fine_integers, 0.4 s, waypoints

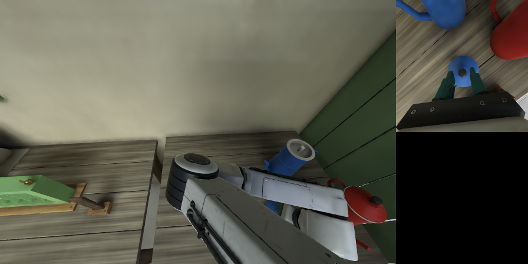R 553 -162 74, 31 -22 -92, -59 -81 0, 36. Base. Head -10 50. Camera 518 182 653, 63 -11 -77, -17 -98 0
55263,-16202,7362,28260,-9206,5649,3645,0,0,0,-1741,8727

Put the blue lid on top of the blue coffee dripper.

55597,-16467,5103,28237,-9231,5652,3645,21,-9,4,-1739,8725
